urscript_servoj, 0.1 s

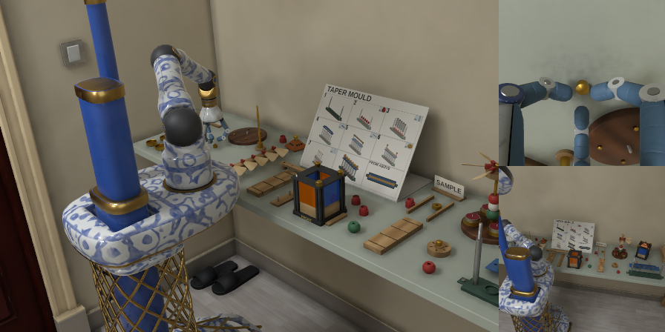R joints -68 64 -36 71 39 56 10, 449 432 28, 1 0 -100, 96 27 1, 24, tips 0 -20 132, 18 10 133, -17 9 133. Torso joints 533. Base. Camera -738 -1346 891, 55 72 -42, 77 -63 -8
servoj([-1.1785, 1.1210, -0.6242, 1.2380, 0.6805, 0.9823, 0.1803])
rq_move(213)
set_thumb([0.000, -0.020, 0.132])
set_index([0.018, 0.010, 0.133])
set_middle([-0.017, 0.009, 0.133])
set_torso([0.533])
set_base([0.000, 0.000, 0.0000])

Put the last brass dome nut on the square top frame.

servoj([-1.1697, 1.1424, -0.6131, 1.2318, 0.6857, 0.9641, 0.1768])
rq_move(212)
set_middle([-0.017, 0.010, 0.133])
